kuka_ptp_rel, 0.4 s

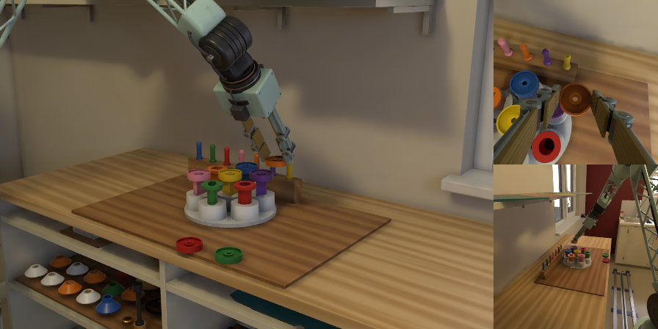R joints 62 30 101 50 44 -103, 575 -648 1054, 58 4 -82, 9 -100 2, 57. Torso joints 43. Base. Camera -573 -1493 1423, 75 61 -27, 63 -78 0

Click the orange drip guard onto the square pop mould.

PTP_REL {A1 -2.30, A2 -5.85, A3 9.57, A4 2.66, A5 -1.74, A6 -4.85}
GRIP(47.7)
